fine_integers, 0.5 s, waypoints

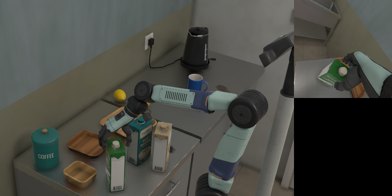R 355 -180 199, 0 0 -100, 98 19 0, 73, tips 15 4 124, 21 92 125, 4 92 125, -12 91 122, -28 90 109. Camera 416 1130 1206, -11 -85 -52, -99 9 5
35480,-18038,19895,-19944,-24260,-35,7328,1511,374,12400,2096,9166,12526,409,9238,12528,-1239,9055,12166,-2753,9004,10892

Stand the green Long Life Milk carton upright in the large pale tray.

35380,-18057,15721,-19948,-24263,-22,6709,1510,599,12404,2094,8774,12527,411,8776,12528,-1239,8843,12164,-2786,9081,10868
